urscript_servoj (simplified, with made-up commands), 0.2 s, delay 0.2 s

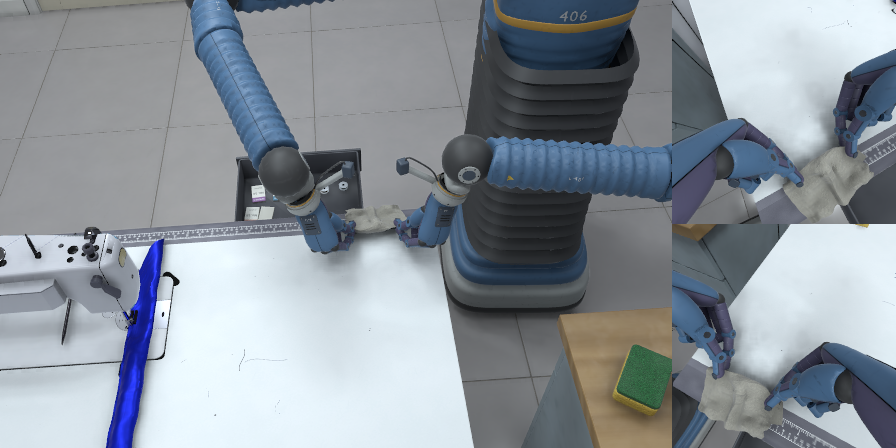R joints 115 82 -115 108 108 -71 33, 556 -482 133, -58 40 -71, 79 6 -60, 0, tips 16 33 144, 15 48 143, 7 36 70, -9 35 60. L joints 87 0 -85 93 73 -75 112, 551 -383 132, -51 -48 -72, -80 -5 60, 0, tips 16 -33 144, 15 -47 143, 6 -37 73, -9 -35 60. Torso joints 230. Camera 1383 -429 1148, -64 -6 -77, -3 100 -5
right: servoj([1.9986, 1.4257, -2.0005, 1.8908, 1.8862, -1.2397, 0.5760])
right: rq_move(255)
right: set_thumb([0.016, 0.033, 0.144])
right: set_index([0.015, 0.048, 0.143])
right: set_middle([0.007, 0.036, 0.070])
right: set_ring([-0.009, 0.035, 0.060])
left: servoj([1.5210, -0.0030, -1.4881, 1.6231, 1.2746, -1.3053, 1.9599])
left: rq_move(255)
left: set_thumb([0.016, -0.033, 0.144])
left: set_index([0.015, -0.047, 0.143])
left: set_middle([0.006, -0.037, 0.073])
left: set_ring([-0.009, -0.035, 0.060])
set_torso([0.230])

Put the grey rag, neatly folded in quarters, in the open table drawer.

right: servoj([1.9847, 1.3067, -2.0090, 1.7602, 1.9465, -1.2545, 0.5538])
right: rq_move(254)
right: set_thumb([0.016, 0.040, 0.143])
right: set_index([0.016, 0.040, 0.140])
right: set_middle([0.007, 0.036, 0.069])
left: servoj([1.5195, -0.0050, -1.4653, 1.5043, 1.3439, -1.2932, 1.8442])
left: set_thumb([0.015, -0.040, 0.143])
left: set_index([0.016, -0.040, 0.140])
left: set_middle([0.006, -0.036, 0.070])
